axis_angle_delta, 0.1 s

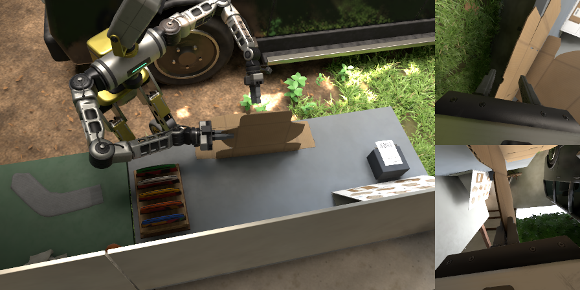R 558 72 945, 67 74 2, -73 67 -8, 2. L 468 355 815, 64 -47 -61, 56 -26 79, 50. Base. Camera 994 -538 2146, -32 39 -87, 72 70 5

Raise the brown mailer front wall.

right position: 2.1 -1.6 -0.6; rotation: 0.52 0.85 0.00 10.2; gripper: 0.0
left position: 0.5 -0.5 0.0; rotation: 0.39 -0.64 -0.66 4.5; gripper: 4.5
